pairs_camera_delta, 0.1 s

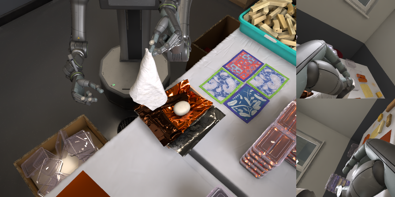R -218 -14 1075, 90 26 -35, -41 76 -50, 17, tips 18 31 148, 18 80 149, 7 52 89, -12 48 79, -26 46 71. L 15 -163 851, -64 76 -8, -73 -58 35, 0, tips 18 -53 147, 19 -70 149, 8 -53 74, -12 -51 66, -26 -50 60. Camera 1842, 2 -55 -84

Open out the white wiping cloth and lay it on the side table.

R: position x=+0 y=+0 z=+0 rotation rx=-0.1 ry=-0.1 rz=+0.0 grip=-1 thumb thumb_x=+0 thumb_y=+0 thumb_z=+0 index index_x=+0 index_y=+0 index_z=+0 middle middle_x=+0 middle_y=+0 middle_z=+0 ring ring_x=+0 ring_y=+1 ring_z=+0 little little_x=+0 little_y=+1 little_z=-1 | L: position x=-46 y=+23 z=-29 rotation rx=+3.1 ry=-2.7 rz=-5.9 thumb thumb_x=+1 thumb_y=-11 thumb_z=-4 index index_x=+1 index_y=+12 index_z=-4 middle middle_x=+0 middle_y=+0 middle_z=+1 ring ring_x=+0 ring_y=+0 ring_z=+0 little little_x=+1 little_y=+0 little_z=+1
